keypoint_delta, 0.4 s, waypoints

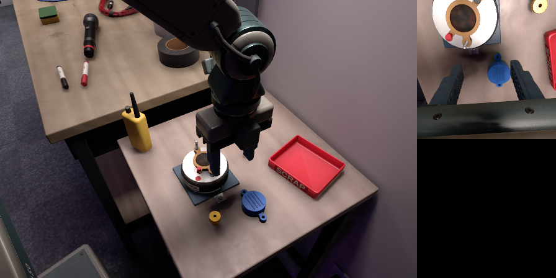R 32 408 335, 0 100 1, 87 0 49, 59. Base. Camera 511, -2 73 69, 100 2 0

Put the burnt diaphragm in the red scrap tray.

R452488538500501499500501499
